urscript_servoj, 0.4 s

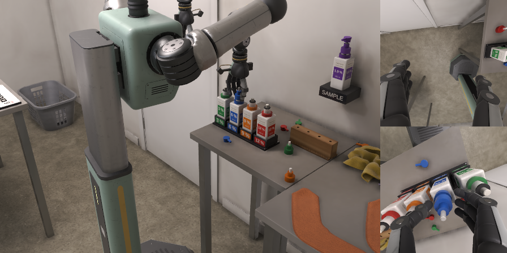R joints 110 1 -114 95 -65 17 102, 480 47 1020, 0 0 -100, 14 99 0, 44, tips 0 -31 145, 23 30 146, 0 30 147, -23 30 147. L joints -16 128 14 114 -68 31 -140, 442 428 1157, 0 0 -100, 0 -100 0, 126, tips 0 76 145, 23 -74 147, 0 -74 147, -23 -74 147. Torso joints 812. Base. Camera -411 -1212 1720, 41 78 -48, 88 -48 -3
servoj([1.9149, 0.0249, -1.9874, 1.6619, -1.1309, 0.3038, 1.7743]) # right
rq_move(166) # right
set_thumb([0.000, -0.031, 0.145]) # right
set_index([0.023, 0.030, 0.146]) # right
set_middle([0.000, 0.030, 0.147]) # right
set_ring([-0.023, 0.030, 0.147]) # right
servoj([-0.2849, 2.2413, 0.2528, 1.9844, -1.1921, 0.5371, -2.4375]) # left
rq_move(0) # left
set_thumb([0.000, 0.076, 0.145]) # left
set_index([0.023, -0.074, 0.147]) # left
set_middle([0.000, -0.074, 0.147]) # left
set_ring([-0.023, -0.074, 0.147]) # left
set_torso([0.812])
set_base([0.000, 0.000, 0.0000])

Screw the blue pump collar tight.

servoj([2.0086, -0.0219, -2.1092, 1.6780, -0.9813, 0.3790, 0.9431]) # right
set_thumb([0.000, -0.032, 0.145]) # right
set_ring([-0.023, 0.029, 0.146]) # right
servoj([-0.2863, 2.2405, 0.2525, 1.9849, -1.1908, 0.5352, -2.4370]) # left
set_torso([0.813])
set_base([0.000, 0.000, -0.0001])
